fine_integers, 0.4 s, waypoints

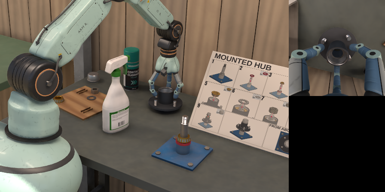R 548 -110 72, -1 0 -100, 16 99 0, 75, tips 0 -45 147, 39 23 146, -40 23 147. Base. Camera -923 -937 856, 76 48 -43, 54 -84 2
54801,-10963,7192,-2498,-31262,51,7539,0,-4501,14673,3930,2252,14647,-4047,2346,14673,0,0,0

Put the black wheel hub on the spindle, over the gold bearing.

54846,-10949,7024,-2501,-31269,54,6120,0,-3708,14674,3316,1925,14651,-3332,1974,14675,-4,5,0
